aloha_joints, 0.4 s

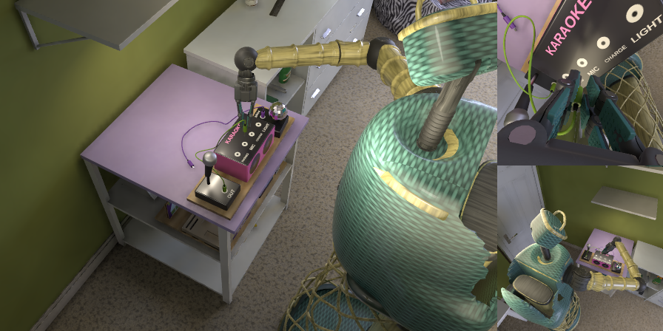R joints 51 56 121 104 94 88 104, 660 -263 228, -21 36 -91, -88 -47 2, 13. Torso joints 828. Base. Camera 51 759 1496, 31 -53 -79, -85 -52 2
[0.888, 0.984, 2.118, 1.816, 1.637, 1.529, 1.810, 0.12, 0.828, 0.000, 0.000, 0.000]

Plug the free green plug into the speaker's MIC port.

[0.880, 0.982, 2.111, 1.809, 1.631, 1.513, 1.800, 0.00, 0.828, 0.000, 0.000, 0.000]
